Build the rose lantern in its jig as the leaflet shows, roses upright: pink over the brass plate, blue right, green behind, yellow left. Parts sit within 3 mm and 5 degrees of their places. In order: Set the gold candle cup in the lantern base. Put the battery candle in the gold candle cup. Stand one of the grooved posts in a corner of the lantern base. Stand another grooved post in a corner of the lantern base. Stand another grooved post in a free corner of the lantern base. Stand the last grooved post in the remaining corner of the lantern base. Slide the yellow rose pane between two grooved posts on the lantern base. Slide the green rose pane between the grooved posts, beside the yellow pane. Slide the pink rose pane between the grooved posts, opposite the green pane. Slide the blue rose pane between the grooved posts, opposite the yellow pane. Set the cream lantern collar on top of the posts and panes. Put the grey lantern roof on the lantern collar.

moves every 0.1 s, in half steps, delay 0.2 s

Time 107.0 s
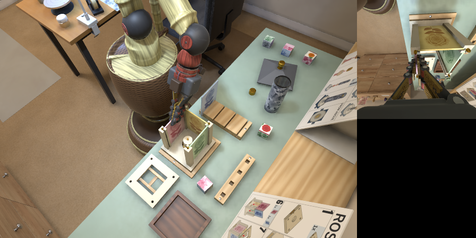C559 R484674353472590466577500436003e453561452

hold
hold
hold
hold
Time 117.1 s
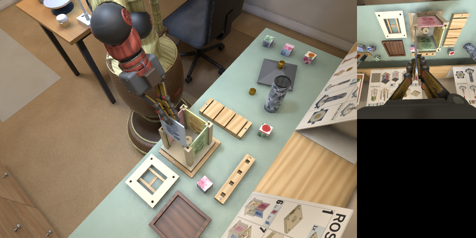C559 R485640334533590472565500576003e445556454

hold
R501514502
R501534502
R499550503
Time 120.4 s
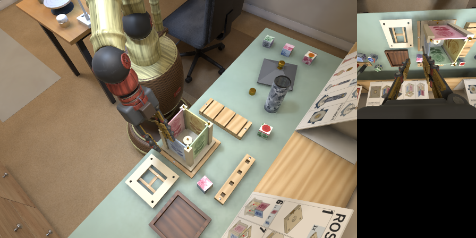C559 R475661324527594478564500577042e446561437

R442572447509500513500
R447578451507500514500
R452584455507500514500
R459588465509502513500
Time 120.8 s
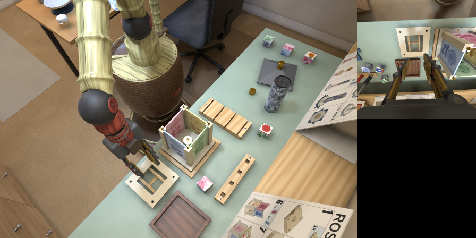C559 R462675310519597486564498577044e445568417

R468586474508502511500
R482570487505500509500
R494550497
R499524503499500503500
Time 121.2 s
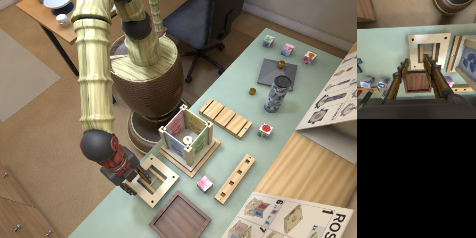C559 R453694301510599494565498576044e444579400

hold
hold
hold
R499510503500500500495
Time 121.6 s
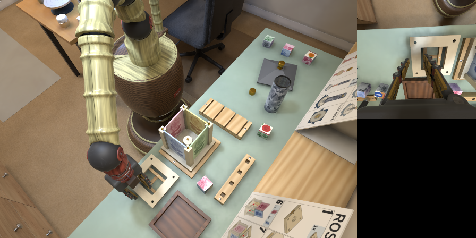C559 R452701301507600495564499576044e444582397

R499522503
R499516503
R499502503498500501500
hold
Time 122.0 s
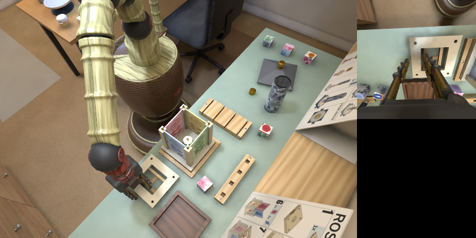C559 R452704301507600495564499576044e444583396

hold
hold
hold
R499496503500500500483
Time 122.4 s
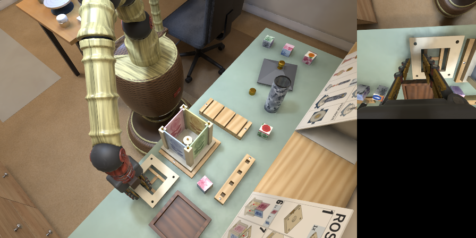C559 R452705301507600494564500576039e444583396

R499496503
hold
hold
hold
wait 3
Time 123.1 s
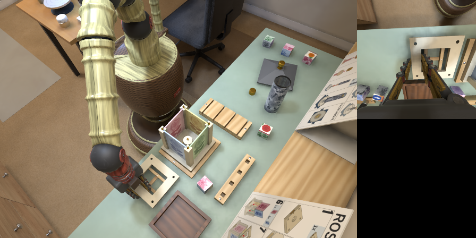C559 R452705301507600495564500576030e444584396

hold
hold
R499484503500500500490
R499462503
R502434504
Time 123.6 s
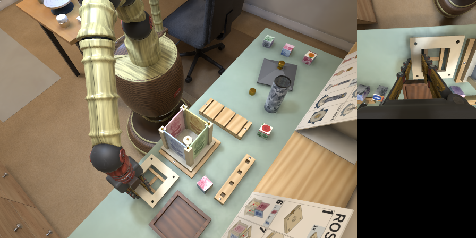C559 R452705301507600495564500576029e444584396

R503410505
R504396507
R507392510
R513394516
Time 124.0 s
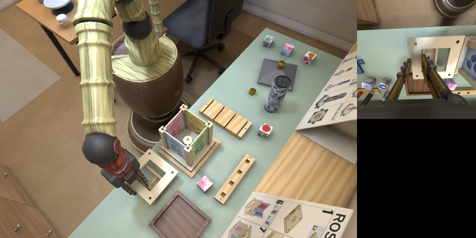C559 R452690301507600494564500576029e444579401

R520396521
R529400530
R538406538
R549422551
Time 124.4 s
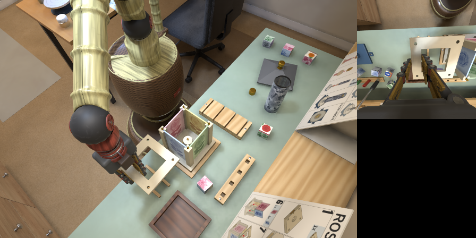C559 R456668305507600494564500576029e445571409

R560440561
R569464570
R573486574
R570508572
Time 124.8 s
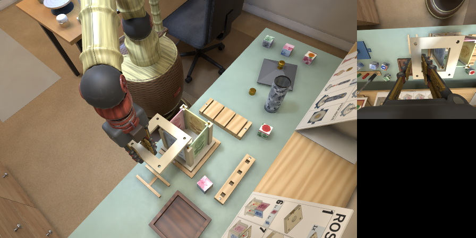C559 R467653316506600494565501576029e448564421

R565524567
R550534553
R531534533
R513526516
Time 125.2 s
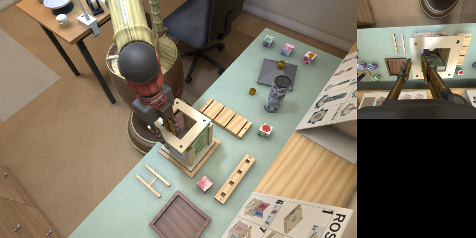C559 R482656331506600494565501576029e451561432

R504510507
hold
hold
R499496503
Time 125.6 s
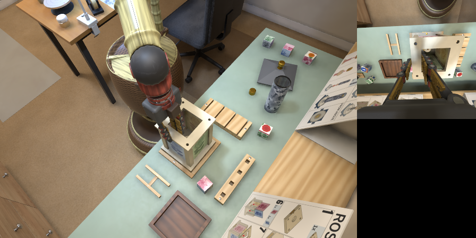C559 R485661333507600495565500576029e452561433

R499500503
R499504503
R500508504
R500508504
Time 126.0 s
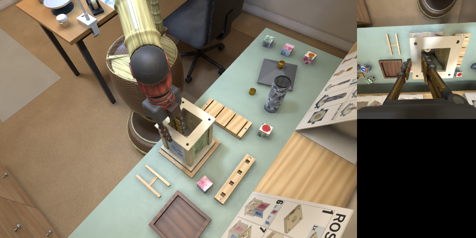C559 R485662333507600495564500576029e452561433

R499508503
R499506503
R499508503
R499508503
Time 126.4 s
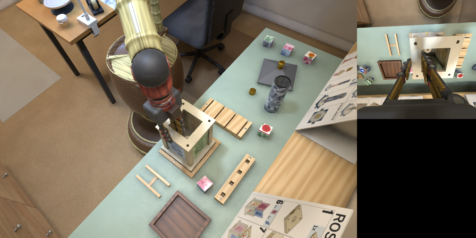C559 R485664334507600495564500576029e452561433

R499506503
R499504503
hold
hold
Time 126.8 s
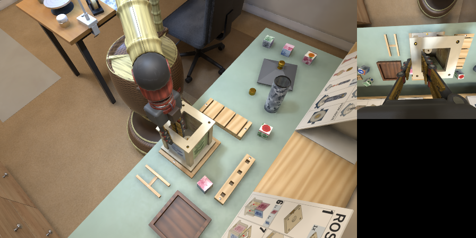C559 R485667333507600495564500576029e453562432

R499500503500500500510
hold
hold
hold
hold
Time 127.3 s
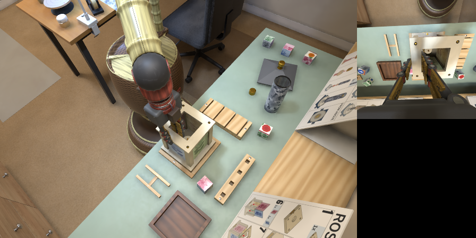C559 R485667334507600495564500576030e453562432

hold
hold
hold
R504474507499500498507
R512452514
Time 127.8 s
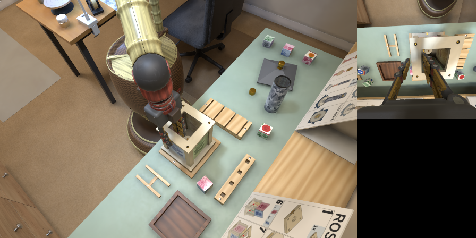C559 R485667334507600495564500576039e453562432

R539450536496498497500
R565466558495498496500
R580480571494498494500
R582490574494498494500
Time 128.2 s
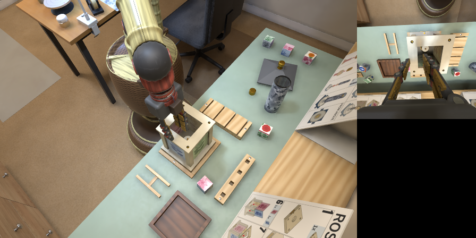C559 R488660337508599494564500577040e452560437

R582498574496498493500
R582500574496498493500
R584502573495498491500
R585504575495498491500
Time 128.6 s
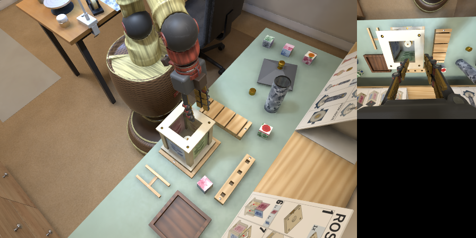C559 R506658352512599489563501578046e452557448

R582506574497498490500
R582508574497498490500
R584510573495498491500
R584510573495498491500
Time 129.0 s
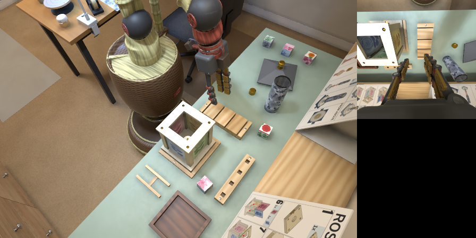C559 R526660370518597485562501578046e452557457

R583510571497498490500
R581512572497496490500
R581514572495496491500
R581514572495498491500
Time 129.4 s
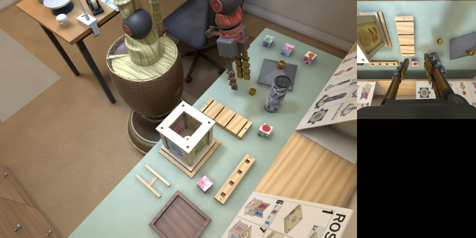C559 R542662384522596482562501579046e452557459

R583516571497498490500
R583516571497498490500
R580518571497498490500
R580520571496496493500
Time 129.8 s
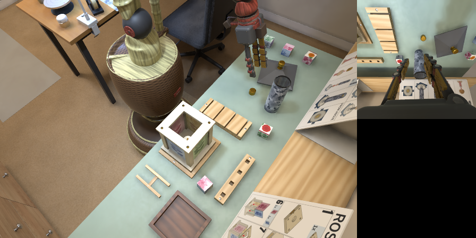C559 R560666400527594478560501580046e457558460

R580522571496496493500
R579526569497498490500
R575532565497498490500
R567538558498498492500
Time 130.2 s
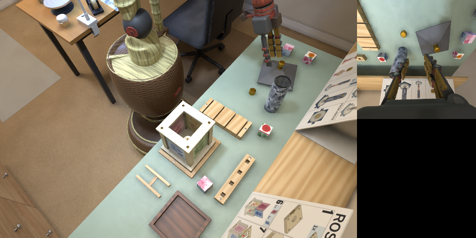C559 R578670415532592475559501581046e466560460

R546540539499498494500
R522536520
R504522507
R498504501
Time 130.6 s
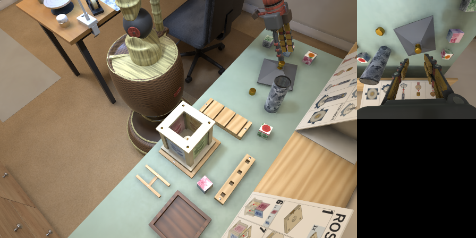C559 R592678427536589473559500581046e477564461

hold
hold
hold
hold
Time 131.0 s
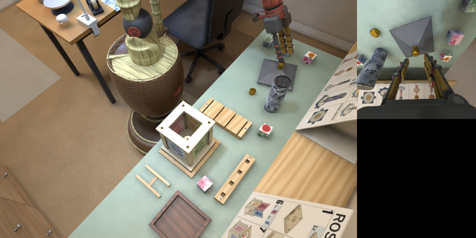C559 R593681428537589474558500581046e478565461

R496498497
R495496496
hold
hold
R497498499
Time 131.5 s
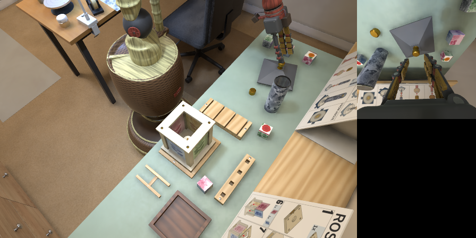C559 R593682428537589474558499581046e478565461

hold
R497508499500500500489
R497528499
R497544499
R497546499
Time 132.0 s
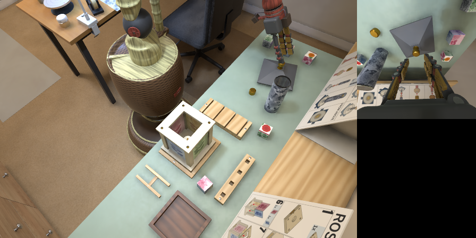C559 R593682428537589474558500581046e479566461

R496532500
R496512500
hold
hold
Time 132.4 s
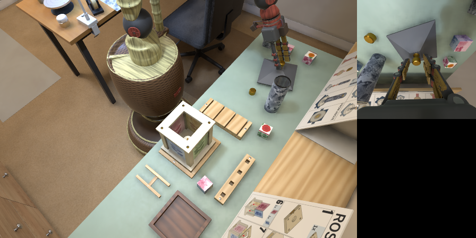C559 R593692428537589474558500581038e483569460

hold
hold
hold
R497496499499500498482
hold
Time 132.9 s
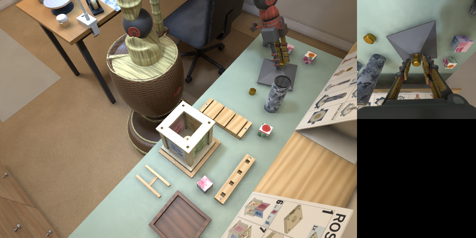C559 R593692428537589474558500581035e483569460

hold
hold
hold
hold
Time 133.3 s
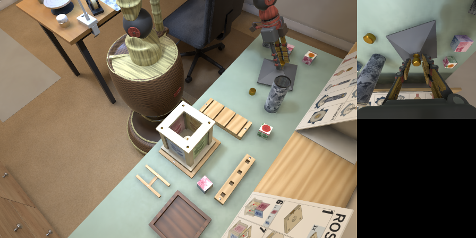C559 R593692428538589474558499581034e483569460

hold
hold
hold
R497496499500500500490
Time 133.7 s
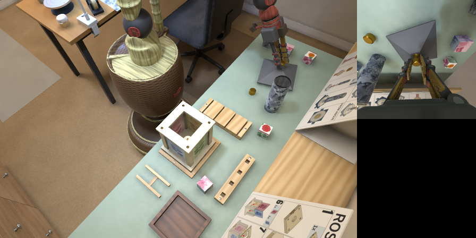C559 R593692428538589474558499581024e483569460

R497484499
R497462499
R496432500500502500500
R492408498500504500500
R489396492500506500500
R484392486500506500500
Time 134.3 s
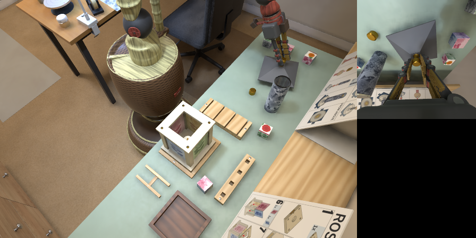C559 R593685428537589473559500581024e480566461

R475394479500506500500
R466398470500506500500
R453406462500506500500
R444414455500506500500
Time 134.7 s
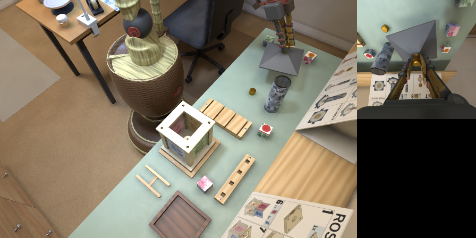C559 R589661424536589472562499578024e466560462

R436426448500508500500
R429436443498508501500
R424444438498508501500
R422454437500508500500
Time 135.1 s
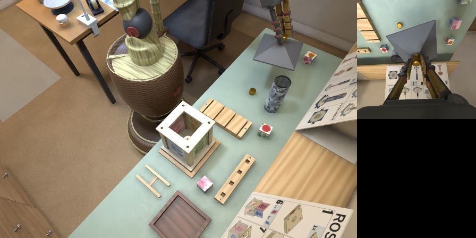C559 R577645414535589471566499575024e453556464

R418462435498508501500
R417468433498508501500
R416474431498508501500
R415480429498508501500
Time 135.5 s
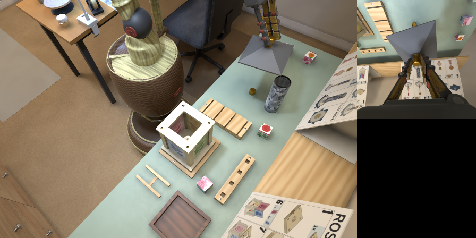C559 R562637403534589469569499573024e445555466

R413484430498508501500
R413486430498508501500
R412490431499508503500
R412496431499508503500
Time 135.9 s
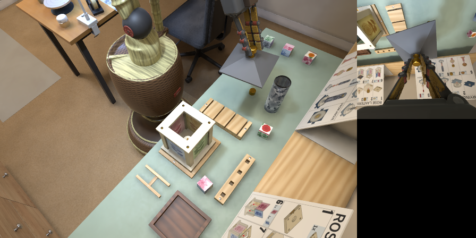C559 R545633388533589467572499569024e438555471

R413498430498508501500
R413502430498508501500
R413504430
R414508432498506501500
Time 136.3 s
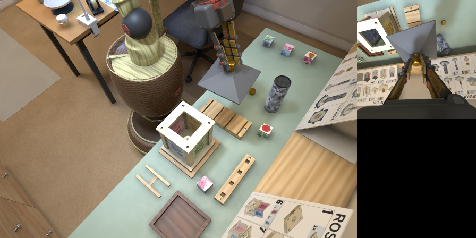C559 R527632373531589466575499566024e437555474

R414512432498508501500
R414518432499508503500
R418524435499508503500
R424532441498506501500
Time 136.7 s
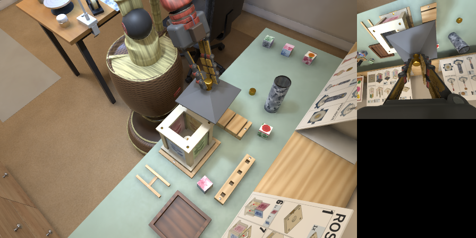C559 R510635359530589465578498563024e440555473

R440538455498506501500
R465538476
R485528490
R496512500
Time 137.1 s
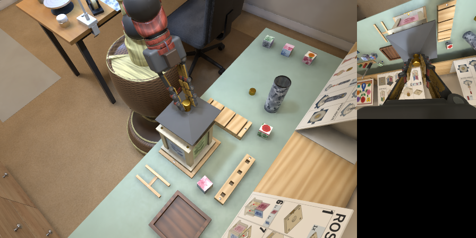C559 R494643345528589464581499559024e443556467

hold
R499496503
hold
hold
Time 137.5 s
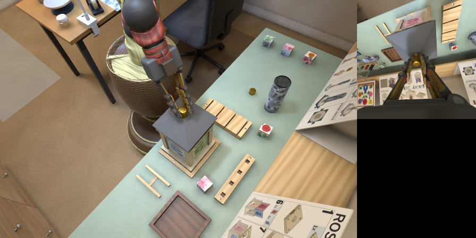C559 R493646345527589463581499559024e443556466

hold
R500496504
hold
hold
hold
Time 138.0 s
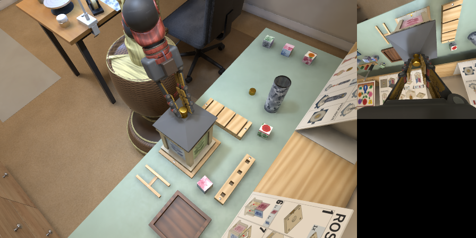C559 R493646345527589463581499559024e443556466

R498498501
R498502501
R498506501
R498508501
R499508503
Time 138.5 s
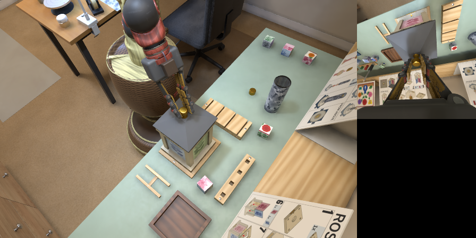C559 R493647345527589463581499559024e443556466

R499508503
R499508503
R499508503
R499508503
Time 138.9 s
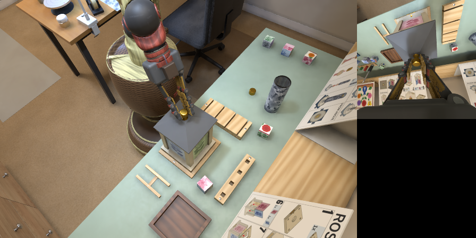C559 R493649345527589463581499559024e444556465

R498504501
R498500501
hold
hold
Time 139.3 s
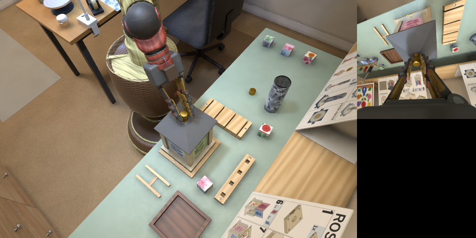C559 R493651345527589463581499559024e444556464

R498500501500500500540
R498500501500500500540
R498500501500500500540
R498500501500500500540
R498498501500500500540
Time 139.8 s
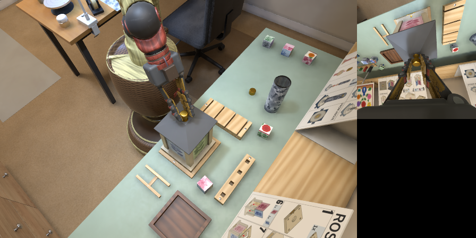C559 R493651345527589463581499559026e444556464

R499496503500500500538
hold
hold
hold
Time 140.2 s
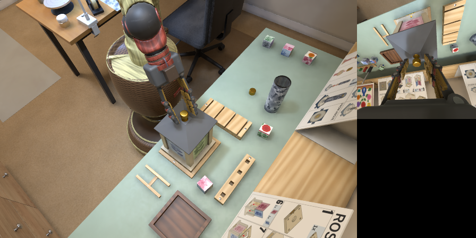C559 R493651345527589463581499559052e444556464

hold
hold
hold
R496476502
R496454505
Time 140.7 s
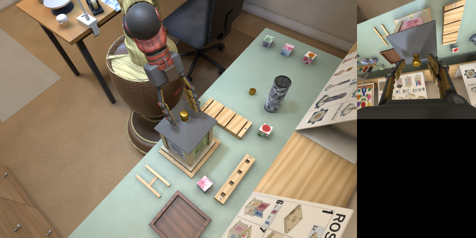C559 R493651345527589463581499559069e444556464

R489434517
R478428532
R464438551
R452456568
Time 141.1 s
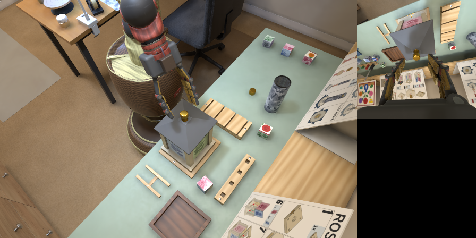C559 R491640348527589463581499559069e442555471

R449472575
R451478569
R460484553
R473488535
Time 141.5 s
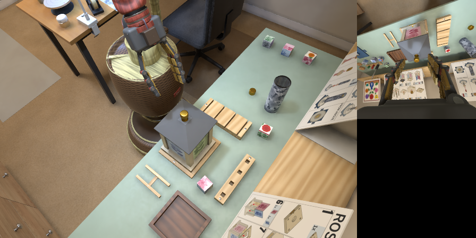C559 R482633361528589463581499559069e439556484

R486494516
R494498506
hold
hold
